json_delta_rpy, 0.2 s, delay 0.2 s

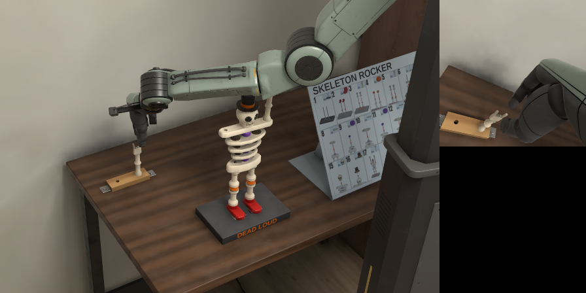R 424 514 143, 7 0 -100, 100 -1 7, 10, tips 19 35 149, 21 77 150, 8 52 90, -13 48 80. Base. Camera -1049 777 1216, 76 -25 -60, -28 -96 3

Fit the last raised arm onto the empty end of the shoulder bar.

{"arm": {"position": {"x": 2.0, "y": 1.7, "z": -15.8}, "grip": 0.08}}
